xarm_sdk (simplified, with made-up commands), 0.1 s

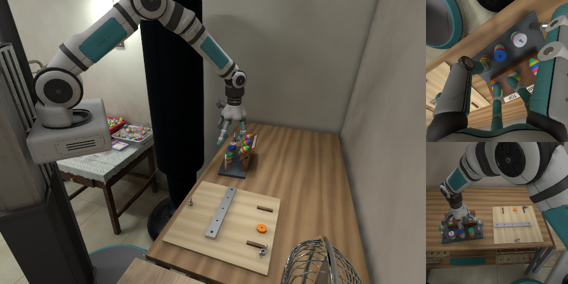R 657 12 146, 1 0 -100, 77 -64 0, 42, tips 0 -29 146, 111 -36 131, 17 23 146, -17 24 146, -113 -37 129. Camera 169 -811 612, 38 80 -46, 90 -43 1
arm.set_servo_cartesian([656.9, 11.8, 145.6, 179.7, -0.3, 50.4])
arm.set_gripper_position(226)
arm.move_thumb(0.0, -29.1, 146.5)
arm.move_index(111.1, -36.2, 130.8)
arm.move_middle(16.9, 23.5, 146.2)
arm.move_ring(-16.8, 23.7, 146.3)
arm.move_little(-112.6, -36.7, 129.4)

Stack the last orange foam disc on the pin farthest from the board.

arm.set_servo_cartesian([640.2, -45.7, 153.2, 179.8, -0.2, 51.1])
arm.set_gripper_position(235)
arm.move_thumb(0.0, -29.7, 146.5)
arm.move_index(112.4, -36.5, 129.8)
arm.move_middle(17.3, 24.3, 146.2)
arm.move_ring(-17.2, 24.6, 146.3)
arm.move_little(-112.6, -36.6, 129.6)
